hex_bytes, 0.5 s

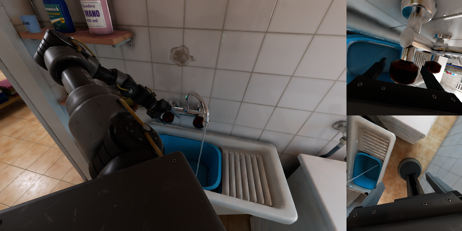R 295 187 77, 0 100 0, 38 0 -92, 110. L -13 514 595, 66 75 6, 74 -64 -20, 92. Camera 1494, 0 63 77, 100 0 0

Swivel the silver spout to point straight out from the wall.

8007FF8008008007FF000565A405785B784B6CB2A6
